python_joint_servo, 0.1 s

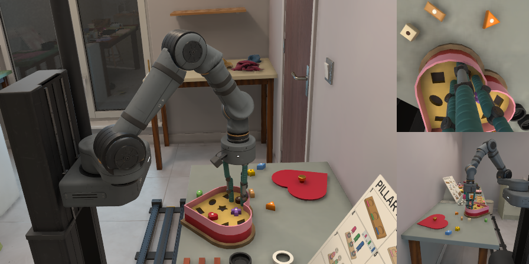R joints 57 -89 35 113 -9 37 -63, 438 54 60, 0 0 -100, 100 -8 0, 32. Torso joints 742. Base. Camera 404 -950 696, -7 92 -38, 100 5 -6
arm.servo_j([0.994, -1.557, 0.610, 1.977, -0.158, 0.643, -1.103])
arm.gripper.move(0.032)
torso.move(0.742)
base.move(0.000, 0.000, 0.000)

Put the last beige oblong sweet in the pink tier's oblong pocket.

arm.servo_j([0.981, -1.544, 0.565, 1.976, -0.173, 0.695, -1.116])
